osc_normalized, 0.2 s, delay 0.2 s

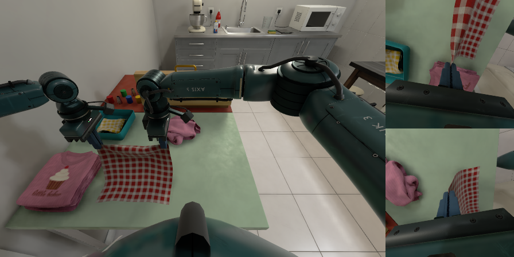R 441 96 971, 0 1 -100, -100 1 0, 2. L 441 317 970, 1 0 -100, -100 0 -1, 2. Base. Head 0 43. Camera 112 0 1349, 73 0 -68, 0 -100 0

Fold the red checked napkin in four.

[-0.014, -0.114, 0.167, -0.006, -0.002, 0.007, 0.94, -0.014, -0.107, 0.172, 0.000, 0.000, 0.000, 0.94, 0.000, 0.000, 0.000, 0.000, 0.000]
